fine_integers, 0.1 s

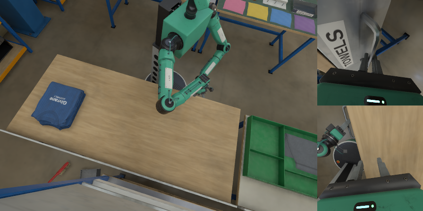R 387 -209 941, 0 0 -100, 39 -92 0, 40. L 480 -54 683, 73 -38 -57, -26 62 -74, 12. Base. Camera 467 -921 2123, -18 33 -93, 77 64 8
38679,-20939,94057,30772,6322,-11,4019,48040,-5443,68324,-7460,22085,-8764,1168,0,0,0

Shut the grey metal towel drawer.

38713,-20980,94026,30764,6320,-18,4018,48076,-5579,68234,-7521,22103,-8839,3268,2,1,-3
